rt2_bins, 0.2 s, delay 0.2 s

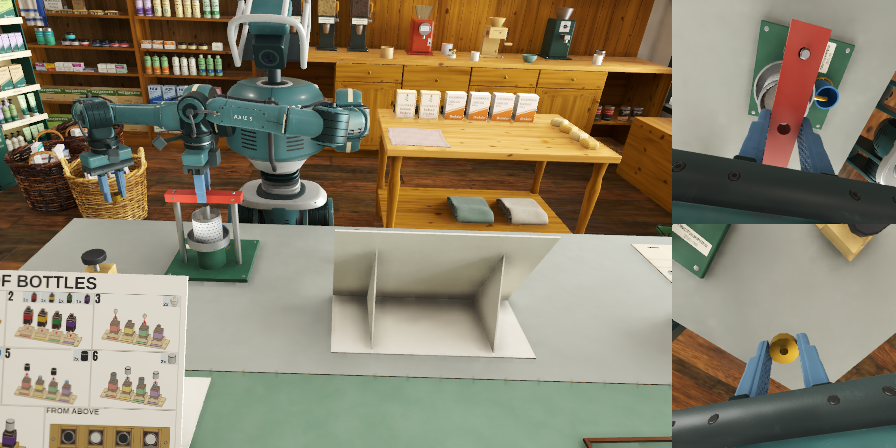R 289 -392 161, 0 0 -100, 77 -64 0, 29. L 371 -137 207, 0 0 -100, -100 1 0, 30. Base. Camera 1395 162 688, -88 2 -47, 0 100 3

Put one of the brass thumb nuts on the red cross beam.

0 128 128 128 128 128 128 255 128 128 125 127 129 128 255 128 128 128
